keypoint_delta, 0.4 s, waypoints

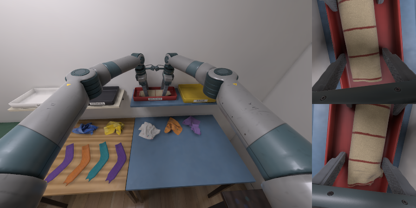R 53 449 688, -16 98 9, -6 -10 99, 86. L -68 448 684, 17 98 10, 5 9 -99, 86. Base. Head 0 39. Camera 824, 0 64 77, 100 0 0

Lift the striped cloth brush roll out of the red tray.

R501497497499501500499500500 L500498497500499499500499499 E499500
